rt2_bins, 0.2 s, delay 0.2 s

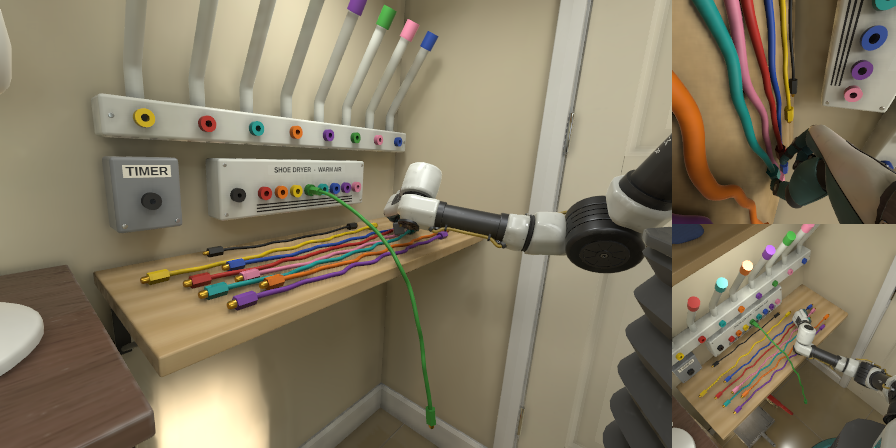R 466 -598 801, -28 -74 -62, 93 -37 3, 12, tips 15 28 125, 15 65 125, 6 43 74, -10 40 66, -21 39 60. Base. Camera 328 266 979, 37 -91 -20, -92 -38 3

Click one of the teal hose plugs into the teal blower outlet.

0 119 131 128 128 128 128 226 128 128 128 128 128 128 128 128 128 128 128 128 128 128 128 128 128 128
